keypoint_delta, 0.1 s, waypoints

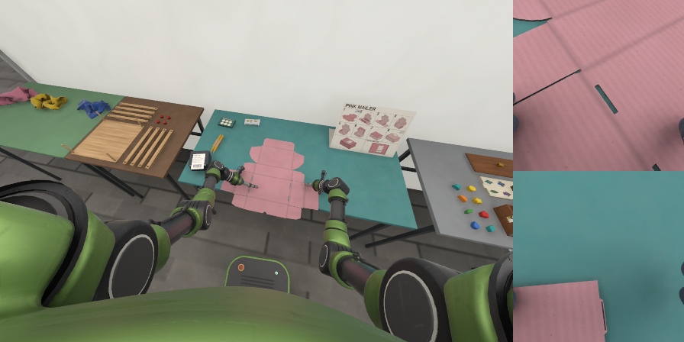R 377 918 460, 30 86 41, 94 -20 -26, 126, tips 0 -76 145, 12 74 147, -12 74 147. L -52 923 517, 53 74 42, 63 -2 -77, 126, tips 0 75 145, 12 -74 147, -12 -73 147. Base. Camera 1748, 0 85 53, 100 0 0

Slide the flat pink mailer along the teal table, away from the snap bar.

R500501497502501500501498499t500502501 L499502496502498499503502499m500499500 B499500500
